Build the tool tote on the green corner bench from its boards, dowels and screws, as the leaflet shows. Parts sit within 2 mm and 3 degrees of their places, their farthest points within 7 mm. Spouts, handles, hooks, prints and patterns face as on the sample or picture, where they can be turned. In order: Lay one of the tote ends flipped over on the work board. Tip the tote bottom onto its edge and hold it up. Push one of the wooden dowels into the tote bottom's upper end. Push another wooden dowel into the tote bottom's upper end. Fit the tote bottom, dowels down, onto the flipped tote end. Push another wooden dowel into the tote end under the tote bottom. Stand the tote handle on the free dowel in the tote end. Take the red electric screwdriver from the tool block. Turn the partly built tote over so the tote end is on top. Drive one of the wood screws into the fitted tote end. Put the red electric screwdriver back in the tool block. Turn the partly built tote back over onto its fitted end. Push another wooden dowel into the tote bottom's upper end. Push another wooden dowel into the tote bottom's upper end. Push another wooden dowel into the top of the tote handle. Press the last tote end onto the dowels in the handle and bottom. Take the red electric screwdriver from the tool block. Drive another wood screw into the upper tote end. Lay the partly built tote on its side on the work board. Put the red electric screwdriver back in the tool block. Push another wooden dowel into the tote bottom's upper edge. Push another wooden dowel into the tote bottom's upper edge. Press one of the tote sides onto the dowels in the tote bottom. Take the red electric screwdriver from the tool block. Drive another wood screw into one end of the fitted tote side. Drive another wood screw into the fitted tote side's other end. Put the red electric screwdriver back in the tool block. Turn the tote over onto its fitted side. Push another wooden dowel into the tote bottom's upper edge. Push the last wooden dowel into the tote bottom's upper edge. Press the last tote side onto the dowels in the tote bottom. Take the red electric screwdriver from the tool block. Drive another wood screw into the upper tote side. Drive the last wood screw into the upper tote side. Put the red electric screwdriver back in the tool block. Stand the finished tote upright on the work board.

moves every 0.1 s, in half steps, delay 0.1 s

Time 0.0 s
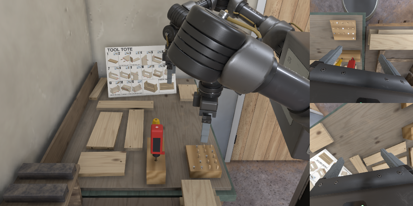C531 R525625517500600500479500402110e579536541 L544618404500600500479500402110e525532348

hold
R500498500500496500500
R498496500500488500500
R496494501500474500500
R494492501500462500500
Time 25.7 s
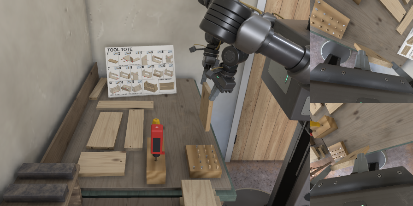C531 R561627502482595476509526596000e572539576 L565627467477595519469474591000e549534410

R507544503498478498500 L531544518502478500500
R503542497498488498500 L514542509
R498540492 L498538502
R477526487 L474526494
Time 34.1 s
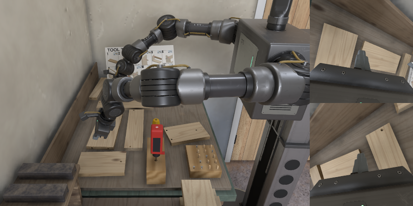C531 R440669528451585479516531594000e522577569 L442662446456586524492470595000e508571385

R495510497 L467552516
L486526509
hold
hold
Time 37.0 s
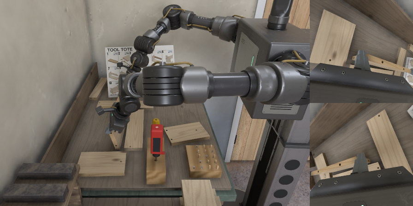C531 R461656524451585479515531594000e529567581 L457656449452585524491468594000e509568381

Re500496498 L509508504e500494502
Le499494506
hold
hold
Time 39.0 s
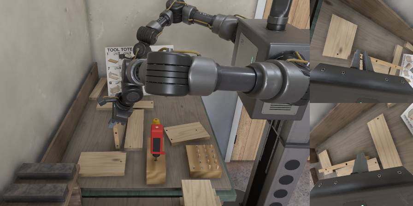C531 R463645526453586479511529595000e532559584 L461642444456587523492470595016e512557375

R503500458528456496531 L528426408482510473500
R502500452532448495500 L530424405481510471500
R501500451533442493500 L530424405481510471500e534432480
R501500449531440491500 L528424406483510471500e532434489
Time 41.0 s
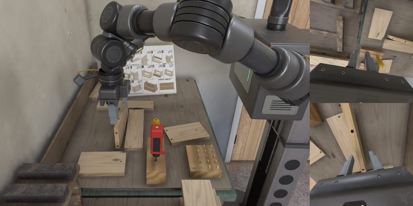C531 R464648486500600500400500503046e516557518 L475607401500600500502500600022e526527368

hold
R508498500
R516498500e498500517
R515498501e497502515
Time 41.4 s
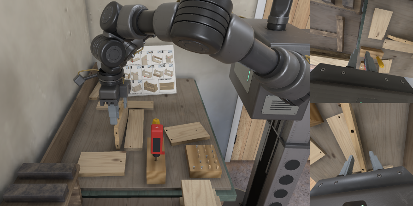C531 R464648486500600500400500503046e516556518 L475607401500600500503500600022e526527368

Re499500506
hold
R500500500
hold
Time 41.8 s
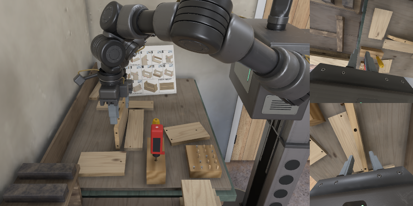C531 R467648487500600500400500503046e515556520 L475607401500600500503500600022e526527368

R500510500500502498500
R500530500
R500548500
R502560500
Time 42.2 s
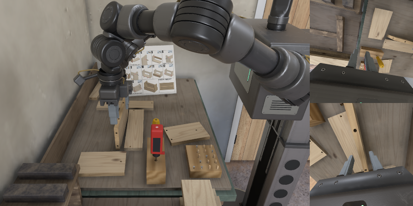C531 R466650486501600500400501504046e515558520 L475607401500600500502500600022e526527368

R500562500
R500564500e493558497
R502560500
R502556500
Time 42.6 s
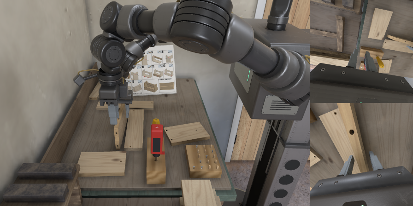C531 R466663486501600500400501504046e514568518 L475607401500600500503500600022e526527368

R500540500
hold
R500504500
hold
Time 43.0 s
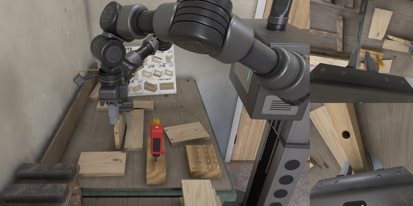C531 R467671486501600500400501504046e514575517 L475607401500600500502500600022e526527368

hold
R500500500500500500460
R500500500500500500460
R500500500500500500460
R500498500500500500461
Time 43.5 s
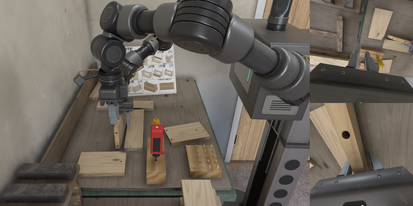C531 R467671486501600500400501504039e514575517 L475607401500600500502500600022e526527368

hold
hold
hold
hold
hold
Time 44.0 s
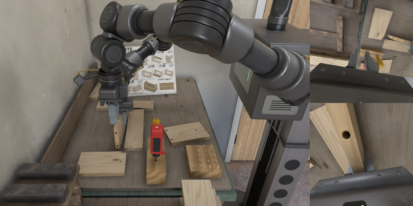C531 R466671486501600500400501504018e514575517 L475607401500600500502500600022e526528368

hold
hold
hold
hold
hold
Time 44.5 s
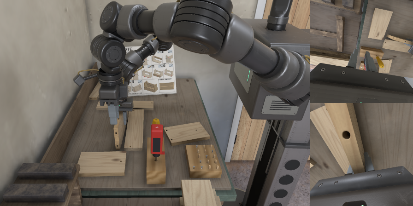C531 R466671486501600500400501504018e514575517 L475607401500600500502500600022e526527368

R502478500
R502458500
R500446500
R502450502
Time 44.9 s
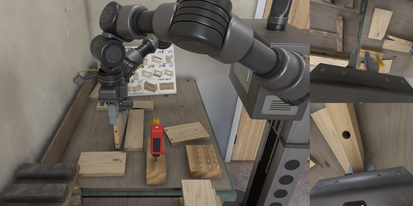C531 R466668486500600500400500504018e514572518 L474608401500600500503500600022e526527368

R500466502
hold
hold
hold
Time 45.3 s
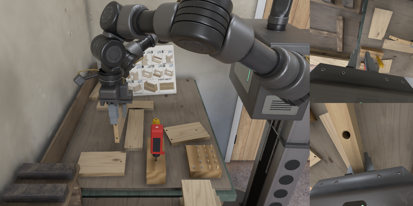C531 R466661487501600500400501504018e514567519 L475607401500600500502500600022e526528368

hold
hold
hold
R502498500
hold
R502498500
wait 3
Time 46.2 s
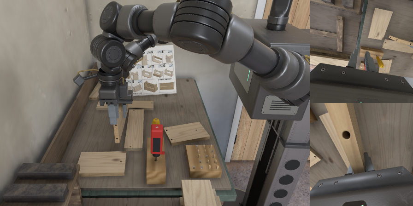C531 R467661486501600500400501504018e514567519 L475607401500600500502500600022e526527368

R500492500 L502496500
R500480500e500482502 L502482500e500482500
R502462500e500466502 L502464500e500464500
R502448500e500452502 L500448502e500452500
R502442502e500446502 L502442502e502448502
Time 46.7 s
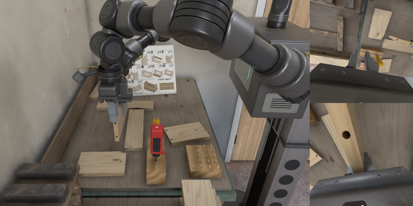C531 R466658486501600500400501504018e514564519 L474604400501600500502500600022e526524368

R500444502e500446502 L502446502e502450502
R500450500e500452502 L500454500e502454500
R500460500e500458500 L500462500e498460498
R500472500e500468500 L500474500e497468497
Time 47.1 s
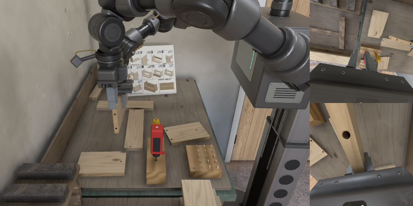C531 R467647486501600500400501504018e514553520 L475593401500600500502500600022e527514368

hold
hold
hold
hold
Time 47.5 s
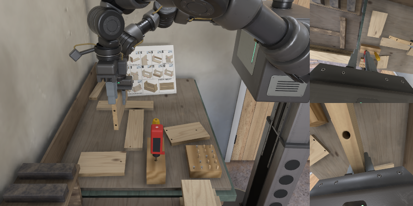C531 R467644486501600500400501504018e514550519 L475590401500600500503500600022e526510368

hold
hold
B492500500
B477500500
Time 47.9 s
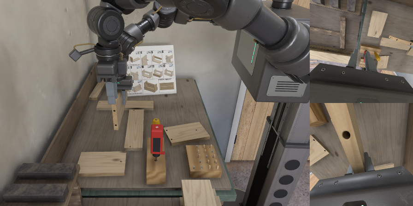C531 R467644486501600500400501504018e514550519 L475590401500600500502500600022e526510368

B462500500
B453500500
B451500500
B458500500
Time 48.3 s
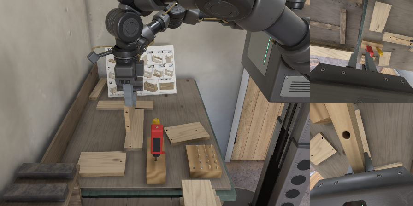C531 R482645485501600500400501504018e528549520 L490591400501600500502500600022e541510366

B471500500
L484508502 B487500500
hold
hold
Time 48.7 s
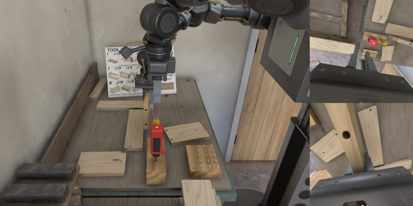C531 R497642485499600500400499504018e542550518 L505589399499600500502500600022e555510366

hold
hold
hold
hold
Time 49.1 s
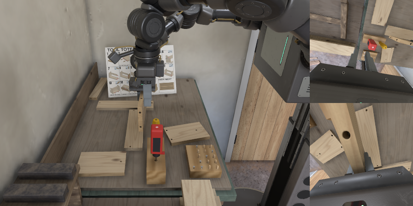C531 R493644485501600500400501504018e541549519 L501591399501600500503500600022e554510366

hold
hold
hold
hold
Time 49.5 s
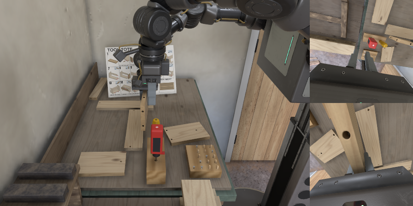C531 R494644485501600500400501504018e542550518 L502590399500600500502500600022e554510366

R510492498498506498500
R516490496493516497500
R518492496486528493500
R517498494481538488500
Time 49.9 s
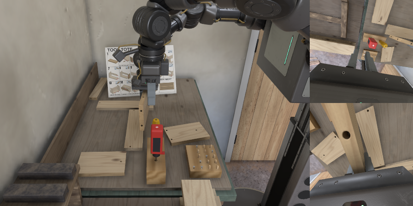C531 R496643484502600497401502512018e541550519 L503590399500600500502500600022e554510366

R519498494478546484500
R523496491476552483500 L500504502
R528492490473554481500 L514512509500502500500
R530492487475556479500 L527528519500504500500
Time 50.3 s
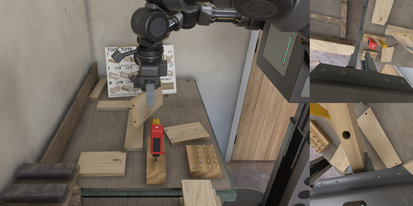C531 R499643483509597479411517542018e541553531 L502591400501600500503500600022e554510366

R528492490476552475500 L538550530500506500500
R524494490477552470500 L546568541500508500500
R524494488476550468500 L554578547500508500500
R526494490478550466500 L558580548500508500500
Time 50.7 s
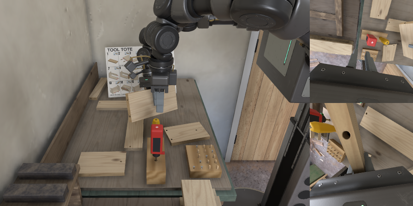C531 R504642481513591461433537564018e542561545 L509600405500600500506500600022e552515364

R528492490480548464500 L560580550500508500500
R529490491479546462500 L558578550502510500500e477538515
R526490490481544459500 L558580550502510500500
R525492492482540457500 L556578549500510500500
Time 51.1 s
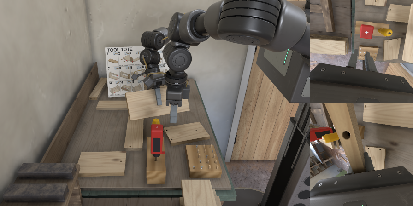C531 R510641478519578441476562574018e545570555 L522618416500600500513500599022e548523365

R524492490482538455500 L558580548500508500500
R526492490481538453500 L558580548500508500500
R527490492483536451500 L558580548502510500500
R527490492484534448500 L558580548502510500500
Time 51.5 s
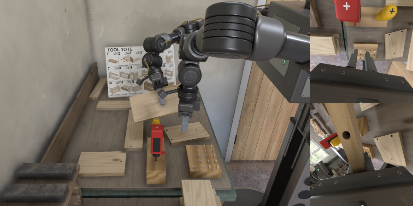C531 R515639476523565427512572568018e550581562 L532633425500600500519500598022e542533373

R527490492484530446500 L558580548500510500500e475560561
R527490492484528446500 L556580549500508502500e478562566
R525490494483526444500 L551582544500508502500e483568559
R525490494485522444500 L543580535500506500500e489572550
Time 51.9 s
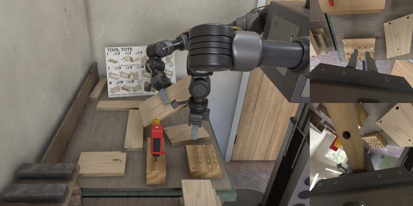C531 R520638475526544414557564551018e555591566 L545651436500600500526500597022e536546385

R525490492485520442500 L527568521500504500500e492562530
R524488490486518440500 L512554510e497548515
R525490492486514440500 L502530502e498524502
R525488494487510441500
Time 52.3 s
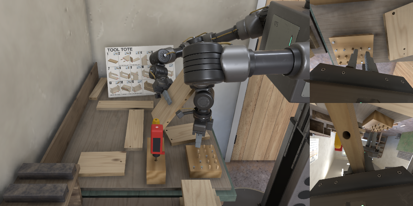C531 R525636474528526408583542537018e561602566 L549663440500600500528500596022e535559392

R523490495486508446500
R520490496487506452500
R516492496492504463500
R510494498494504475500
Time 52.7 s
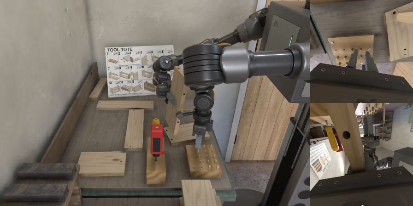C531 R529634473528504404596507528018e566611565 L550665440500600500528500596022e535560392

R506496499497502486500
hold
hold
hold
R500512500 L503516497
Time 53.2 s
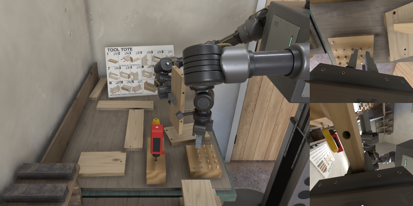C531 R530633472527500404596499527018e568614564 L549665440500600500528500596022e535560392

R502526500 L505532495
R502536500 L505540495
R502538498 L502534498
R502532500 L502522500
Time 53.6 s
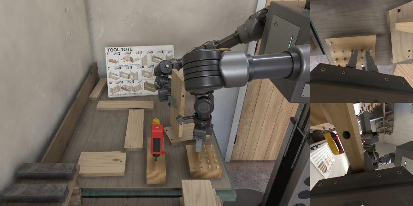C531 R531638472527500404596499527018e568614563 L550670439500600500528500596022e535564392

R502522500500500502500
R500512502
hold
hold
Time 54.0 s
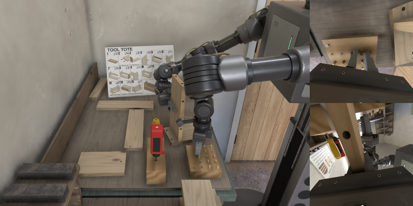C531 R531643472527500404596500527018e567614561 L550673439500600500528500596022e535566392

hold
L500500500500500500478
hold
hold
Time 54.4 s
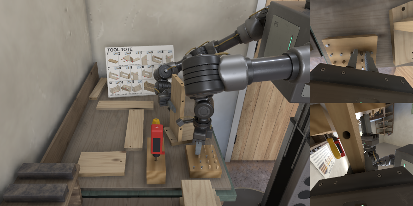C531 R531643472527500404596500527018e567614561 L550672439500600500528500596015e535566392

hold
hold
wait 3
L500480500
L500458500
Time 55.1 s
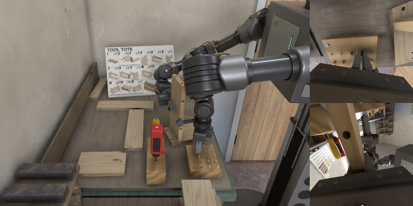C531 R531643473527500404596500527018e567614561 L550672439500600500528500596006e535566392

L497438503
L495426507
L488412519e500422508
L481402527e504414516
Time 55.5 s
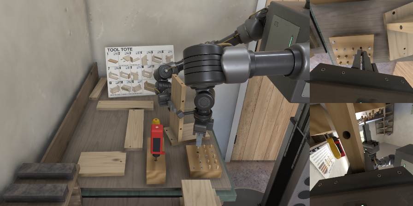C531 R531643473527500404596500527018e567614561 L550661440500600500528500596006e535558391

L479398533e506412519
L479396533e512414516
L479396533e516416515
L479398533e519420512
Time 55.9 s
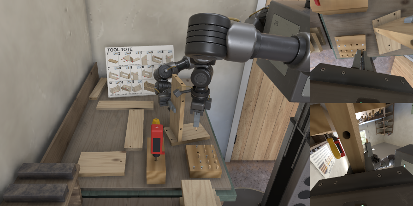C531 R531643473527500404596500527018e567613561 L546641446500600500528500596006e536540395

L479396533
L478398532
L478398532
L478398532
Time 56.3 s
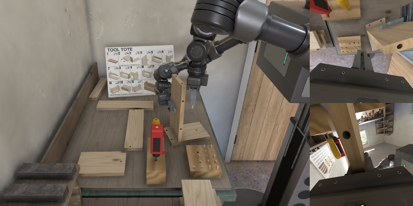C531 R531643473527500404596500527018e567614561 L541620453500600500528500596006e541524397

L479396533
L479402533
L471422543
L466450551e521470555
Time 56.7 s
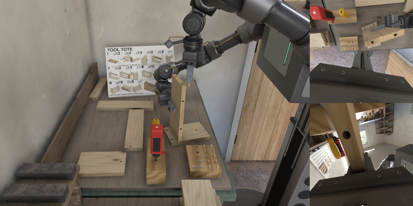C531 R531643473527500404596500527018e567614561 L537599459500600500528500596006e546512401

L474490541
R500500500 L484518522
L495522505
hold
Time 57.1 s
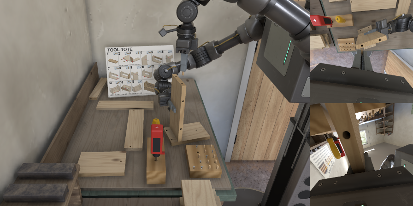C531 R531643473527500404596500527018e567614561 L532595468500600500528500596006e549509409

hold
hold
L500500502
L500508502
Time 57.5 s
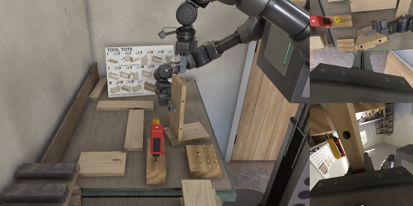C531 R531643472527500404596500527018e567614561 L532596467500600500528500596006e548510409

L500524500
L500534500
L500534500
L500526500
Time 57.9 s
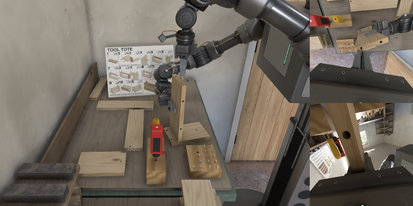C531 R531643472527500404596500527018e567614561 L532600468500600500528500596006e547512410

L502520500
L502514500
hold
hold
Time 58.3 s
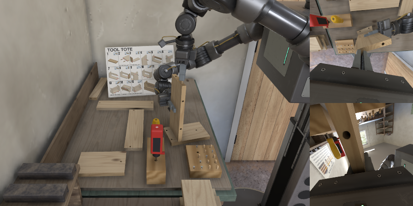C531 R531643473527500404596500527018e567614561 L532604468500600500528500596006e545515410

hold
L500502500500500498514
hold
hold
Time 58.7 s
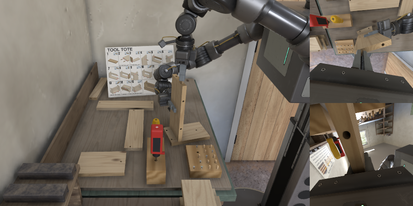C531 R531643472528500404596501528018e567614561 L532604468500600500528500596006e545515410

hold
hold
hold
hold
L500482498
